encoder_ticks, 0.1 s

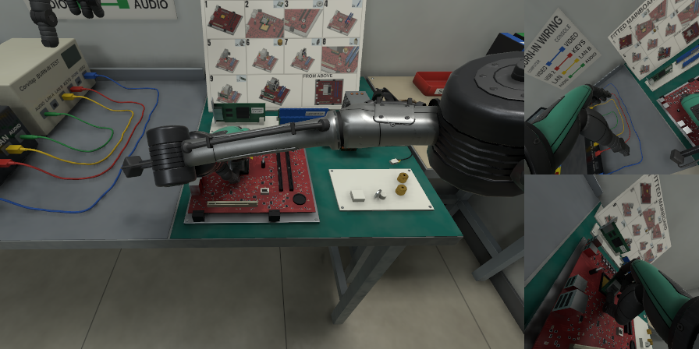R joints 106 3 -105 89 43 -97 88, 569 31 30, 18 -39 -90, 97 -9 23, 4, tips 18 33 106, 18 58 109, 7 45 63, -10 43 56, -22 42 51. L joints 109 52 -59 98 72 -98 40, 572 232 299, 0 0 -100, -100 0 0, 96, tips 15 12 123, 21 -106 124, 4 -106 125, -12 -107 122, -28 -104 102. Torso joints 160. Base. Camera 191 -3 401, 70 -2 -72, -2 -100 0
3252,2087,849,3055,2537,940,3054,4,18,33,106,18,58,109,7,45,63,-10,43,56,-22,42,51,3289,2639,1381,3166,2868,933,2502,96,15,12,123,21,-106,124,4,-106,125,-12,-107,122,-28,-104,102,160,0,0,2048

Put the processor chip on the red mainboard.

3250,2094,849,3063,2532,947,3061,0,18,36,103,19,53,105,7,44,63,-10,43,56,-22,41,52,3290,2639,1381,3166,2868,933,2501,96,15,12,123,21,-106,124,4,-106,125,-13,-107,122,-28,-104,102,160,0,0,2048
